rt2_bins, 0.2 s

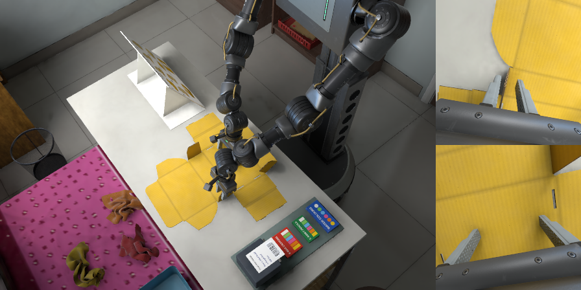R 512 22 17, 25 1 -97, 2 -100 0, 110. L 641 171 62, 17 0 -99, -2 -100 -1, 28. Base. Camera 962 822 1522, -25 -48 -84, -83 55 -7

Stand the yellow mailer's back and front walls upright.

0 128 128 128 128 128 128 0 128 128 127 128 128 128 197 128 128 128
